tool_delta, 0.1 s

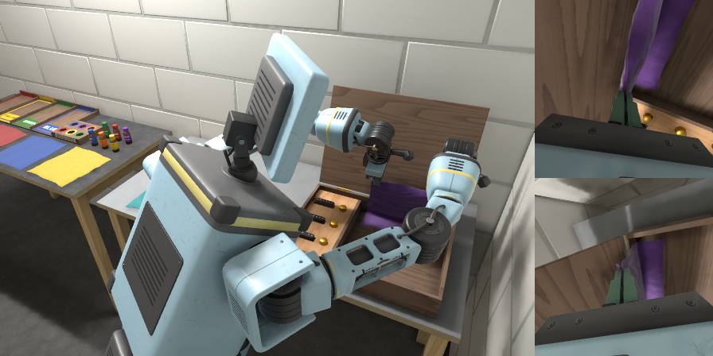R 518 723 941, 16 94 31, -44 35 -83, 2. L 336 724 1033, 16 94 31, -43 35 -83, 2. Base. Camera 891, -2 56 83, 100 3 0

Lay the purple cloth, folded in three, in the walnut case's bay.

R500497505500500500498 L500498505500500500498 B500500500
